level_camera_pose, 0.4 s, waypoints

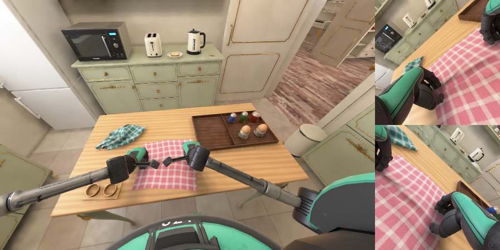R 3 550 291, -1 100 2, -19 -2 98, 36, tips 15 21 124, 21 72 125, 3 72 126, -13 71 122, -27 73 109. L -196 551 262, 0 100 2, 9 2 -100, 18, tips 15 -33 123, 21 -65 124, 4 -67 125, -12 -62 121, -28 -64 109. Base. Head -8 46. Camera 565, 0 74 68, 100 0 0
R501637323499600502481498598036t500500500i500500500m500500500r500500500l500500500 L451638315500600502509502400018t500500500i500500500m500500500r500500500l500500500 B500500500 E500500

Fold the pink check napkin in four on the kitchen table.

R501638323500600501481499598006t501520496i500489498m500492498r500493500l500493500 L451639316500600502509502400015t500498499m500501500 E500499
